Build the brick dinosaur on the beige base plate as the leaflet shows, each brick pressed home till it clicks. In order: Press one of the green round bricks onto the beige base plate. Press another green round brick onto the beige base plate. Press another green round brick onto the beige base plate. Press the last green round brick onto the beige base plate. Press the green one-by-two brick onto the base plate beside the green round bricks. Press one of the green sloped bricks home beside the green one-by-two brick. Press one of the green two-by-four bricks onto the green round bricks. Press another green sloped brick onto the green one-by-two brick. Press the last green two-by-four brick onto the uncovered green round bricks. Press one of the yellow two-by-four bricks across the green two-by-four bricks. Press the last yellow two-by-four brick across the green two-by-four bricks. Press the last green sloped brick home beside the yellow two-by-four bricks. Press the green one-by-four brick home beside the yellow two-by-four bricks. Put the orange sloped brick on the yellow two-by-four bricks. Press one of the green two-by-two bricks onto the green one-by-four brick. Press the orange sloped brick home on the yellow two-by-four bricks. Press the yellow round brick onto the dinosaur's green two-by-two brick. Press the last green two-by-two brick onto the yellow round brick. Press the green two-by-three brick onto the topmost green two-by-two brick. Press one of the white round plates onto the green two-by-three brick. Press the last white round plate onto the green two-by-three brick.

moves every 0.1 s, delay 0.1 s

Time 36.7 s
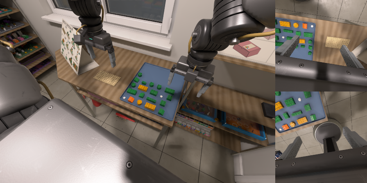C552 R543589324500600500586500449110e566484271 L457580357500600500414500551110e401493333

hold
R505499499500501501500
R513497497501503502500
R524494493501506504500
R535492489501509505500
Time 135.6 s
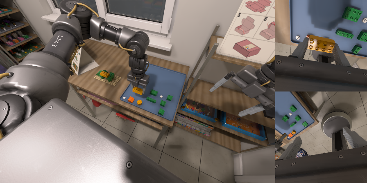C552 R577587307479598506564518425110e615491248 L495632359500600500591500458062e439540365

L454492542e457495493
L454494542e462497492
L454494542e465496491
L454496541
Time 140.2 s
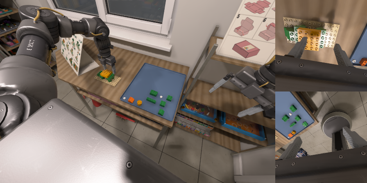C552 R577588307479598506564518425110e615492249 L448635401500600501583500445072e410542360

L549498459499521500500e521492506
L549499459499522500500
L548499459500521500500
L548500458500521500500
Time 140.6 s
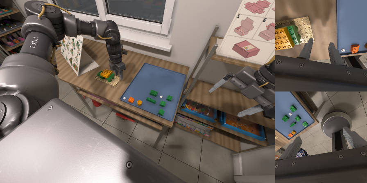C552 R577588307479598506564518425110e615492249 L467634386500600500564500424041e417540361

L548501459499521500500
L548502459499522500500
L548503460499521500500e545498505
L548504459500521500500e548498503
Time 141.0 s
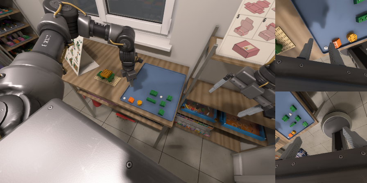C552 R577588307479598506564518425110e615492249 L486634370500600500540500408041e432539364

L548504459500521500500e553500500
L548504459500521500500e552502498
L548505460499521499500e554503494
L548507460499522499500
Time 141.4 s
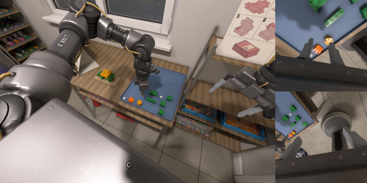C552 R577588307479598506564518425110e615492249 L505636354499600500512501401041e452539365

L545509462500521500500
L542509464500521500500
L537510468500521500500
L529514475500521500500
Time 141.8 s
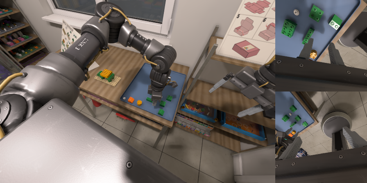C552 R577588307479598506564518425110e615492249 L523639339500600500483500401041e473542360

L521517482500521499500
L511517491500517499500
L504515497500512499500
L500509500500506500500
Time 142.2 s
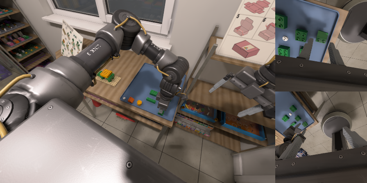C552 R577588307479598506564518425110e615492249 L532645331500600500457500410041e485546356

hold
L500500500
hold
hold
hold
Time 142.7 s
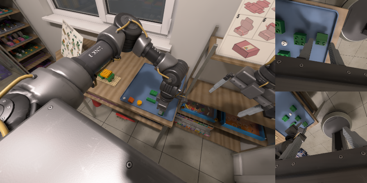C552 R577588307479598506564518425110e615492249 L532647331500600500452500412041e485547356

L499504500
L499509499
L499512499
L500511500
L500507501
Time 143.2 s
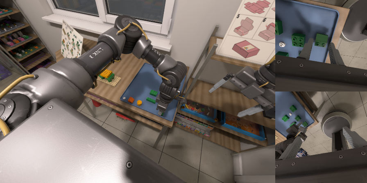C552 R577588307479598506564518425110e615492249 L532650331500600500452500412041e486550356

L500504500500500500460
hold
hold
hold
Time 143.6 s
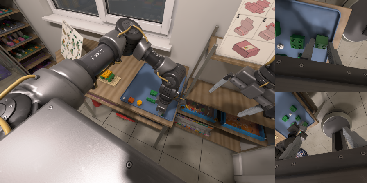C552 R577588307479598506564518425110e615492249 L532652331500600500452500412031e486551356

L500498500
L500490500
L499481501
L492472506e488475505
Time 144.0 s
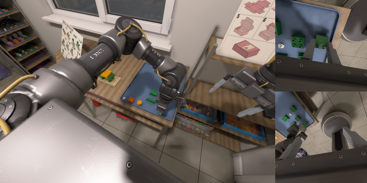C552 R577588307479598506564518425110e615492249 L532650331500600500452500412030e486550356

L483467512500498500500e480471507
L471469522500490500500
L462476529500480500500
L455483534500470500500
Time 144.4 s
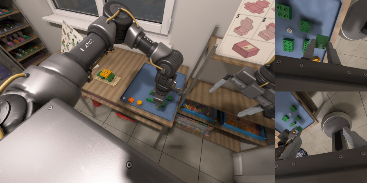C552 R577588307479598507564519425110e614492249 L524638337500600500460500409030e478541359

L453486535500465500500
L453488535500462500500
L454490535500461501500
L454492535500461501500e447495503
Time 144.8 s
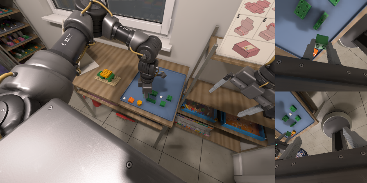C552 R577588307479598506564518425110e615492249 L506633351501600500506500400030e455537364

L454493535500462500500e447497500
L453493536500462500500e449496497
L453494536500462500500
L453495536500462500500
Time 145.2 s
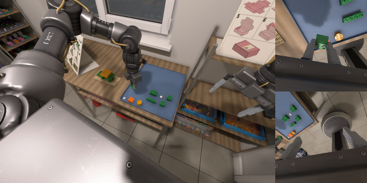C552 R577588307479598506564518425110e615492249 L488630365500600500556500417030e434536364

L453496535500462501500
L453496535500461501500
L454497535500462501500
L453498535500462500500
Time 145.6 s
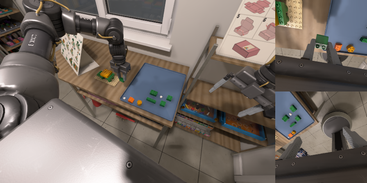C552 R577588307479598506564519425110e615492249 L469628378500600500590500456030e417537361

L453498536501462500500e474503491
L453499536501462500500e479502492
L453499536501462501500
L454500535500461501500
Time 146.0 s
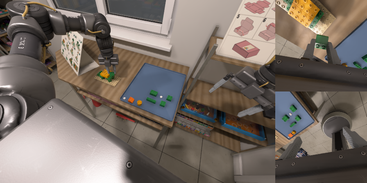C552 R577588307479598506564518425110e615492249 L451628392501600500600499506030e406539358

L455501534500461501500
L460503531500462500500
L465505527501462500500
L474509520501462500500
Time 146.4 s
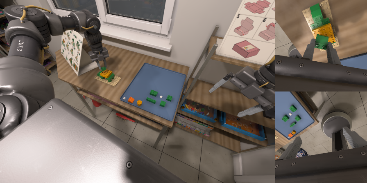C552 R577588307479598506564518425110e615492249 L434629405501600499583500556030e403541356

L482512514501463501500
L491514507500470501500
L497513503500479500500
L500509500500489500500
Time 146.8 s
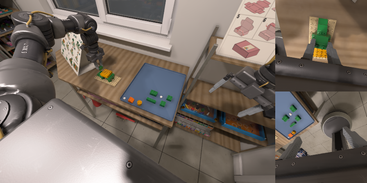C552 R577588307479598506564518425110e615492249 L427633410500600500549500587030e404546357

hold
hold
hold
L499504500
L499508500
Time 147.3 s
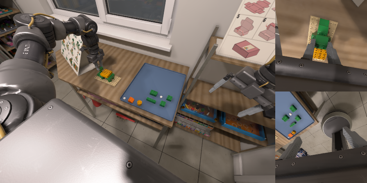C552 R577588307479598506564518425110e615492249 L427635410500600500544500590030e404547357

L499512500
L501511500
L501510500
L501507500
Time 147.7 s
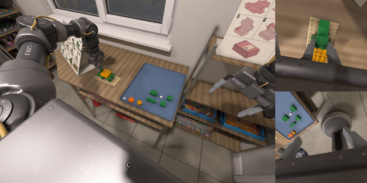C552 R577588307479598506564518425110e615492249 L427639410500600500544500590030e404549358

L500505499
L500505499
L500505500
L500507500
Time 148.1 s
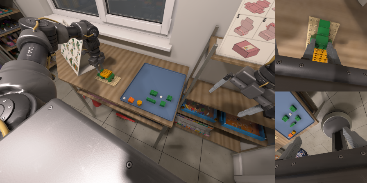C552 R577588307479598506564518425110e615492249 L427641410500600500544500590030e405550358

L500510500
L500512500e503502502
hold
L499512500
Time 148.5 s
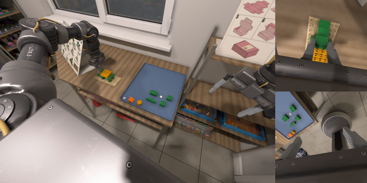C552 R577588308479598507564519425110e615492250 L427641411500600501544499590030e404551359

hold
hold
hold
L499504500
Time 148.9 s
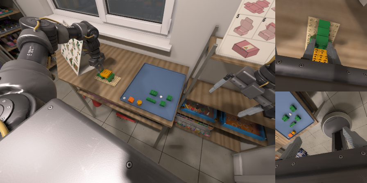C552 R577588307479598507564519425110e615492249 L427642411500600501544499590030e405550359

L500501500500500500510
L500500500
hold
hold
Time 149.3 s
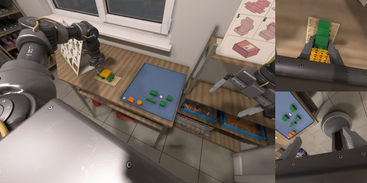C552 R577588307479598506564518425110e615492248 L427642410500600501544499590040e404550357

L500497500
L500490500
L502483499499501500500
L513479492500506500500
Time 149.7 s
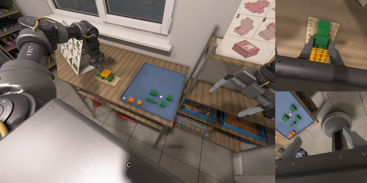C552 R577588307479598506564518425110e615492249 L427641410500600501544499590040e404549358

L526481483500511500500
L539486475500516500500
L545492472500519501533e509486503
L549496470500521500500e514487505
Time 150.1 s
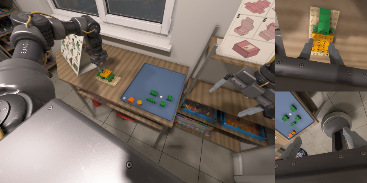C552 R577588307479598506564518425110e615492249 L436634405500600501555499584040e403546357

L548498469499521500500e517489506
L548500469499521500500
L548500469500521500500
L549500469500522500500
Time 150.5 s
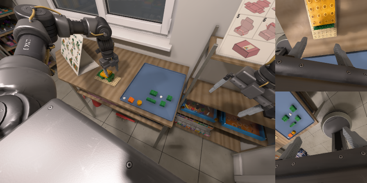C552 R577588307479598506564518425110e615492249 L455632393500600500576500565073e409541359

L548501470499521500500
L549502470499521499500e535498509
L548503470499521499500e537498508
L548504470500521500500e540497507
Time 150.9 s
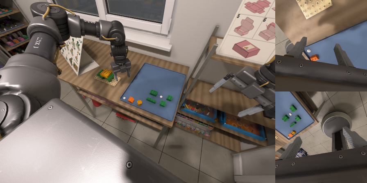C552 R577588307479598506564518425110e615492249 L474633381500600500591500540073e421541363

L547505470500521500500
L548505470500521500500
L548506469500521499500
L547508470500521499500
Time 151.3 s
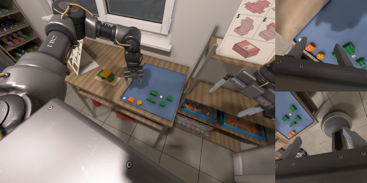C552 R577588307479598506564518425110e615492249 L492635370500600500599500513073e438541365

L546510471500521500500
L542511474500521500500e548504495
L536513477500521500500
L527515483500521500500
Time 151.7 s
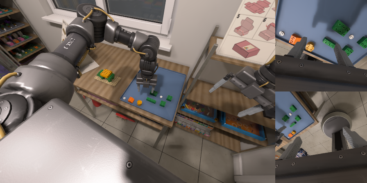C552 R577588307479598506564518425110e615492249 L511638358500600500599500484073e456543364

L519518488499520500500
L509517495500516500500
L503515498500511499500
L500509500500506499500
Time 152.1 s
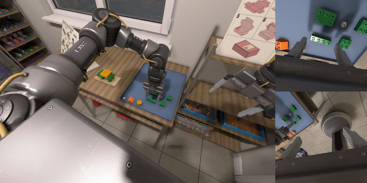C552 R577588307479598506564518425110e615492249 L519645353499600500591501459073e467546363

hold
L500500499500501500500
hold
hold
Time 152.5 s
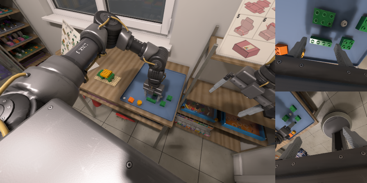C552 R577588307479598506564518425110e615492249 L519647353500600500589500454073e467548363

hold
L500507500
L500514500
L500516500
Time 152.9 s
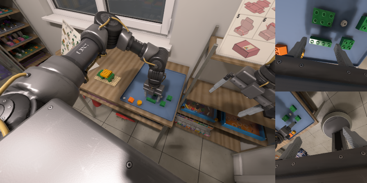C552 R577588307479598506564518425110e615492249 L519649353500600500588500453073e467548363

L500512501
L499508500
L499504500500500500460
L500501500500500500460
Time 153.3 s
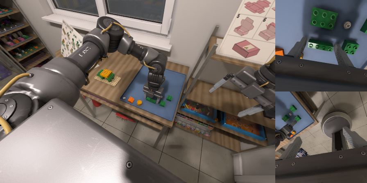C552 R577588307479598506564518425110e615492249 L519653353500600500588500453073e468552362

L500500500500500500460
L500500500500500500460
L500500500500500500490
L500500500500500500490
L500498500500500500490
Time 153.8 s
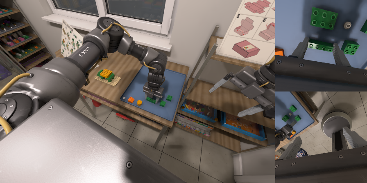C552 R577588307479598506564518425110e615492249 L519653353500600500588500453062e468553363

L500490500
L499480501
L493469505
L484464510500501500500
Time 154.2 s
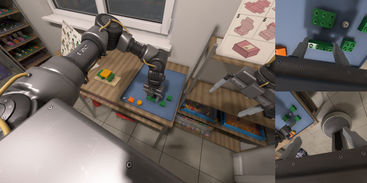C552 R577588307479598506564518425110e615492249 L518649353500600500588500453062e467550363

L471465519500507500500e466470505
L460472526500515500500e458472504
L453479531500521500500
L451484532500525500500
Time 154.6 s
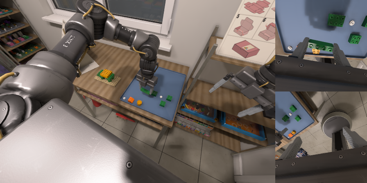C552 R577588307479598506564519425110e615492249 L507636361500600500582500442062e455539364

L451487532500527501500
L451489532500528501500
L451491532500527500500
L450493533500527500500
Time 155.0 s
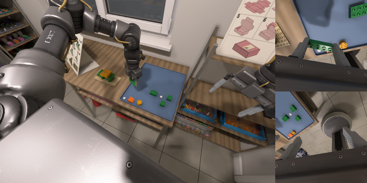C552 R577588307479598506564518425110e615492249 L487631374500600500556500417062e436534364

L449495534500528500500
L450497534500528500500e465502493
L451498533500528500500
L452500532501528501500
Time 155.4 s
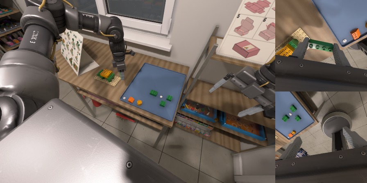C552 R577588307479598506564518425110e615492249 L468629387501600499522499402062e420533361

L456501529501528501500e478505494
L462504525501528500500e483509496
L471509520500528500500e489511498
L479514514500527500500e494513500
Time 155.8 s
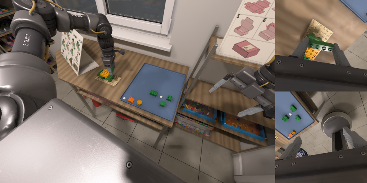C552 R577588307479598506564518425110e615492249 L451630398501600500484500401062e411536359

L490515507500522501500e498512501
L496514502501516500500
L501509500501509500500
hold
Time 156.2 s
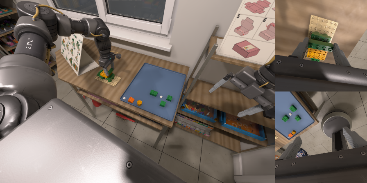C552 R577588307479598506564518425110e615492249 L447636400500600500458500409062e410540359

hold
hold
L501504499
L501508498
L501511499
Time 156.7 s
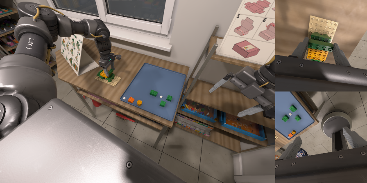C552 R577588307479598506564518425110e615492249 L447637400500600500457500410062e410541359

L500511500
L500510500
L499507500
L500505500
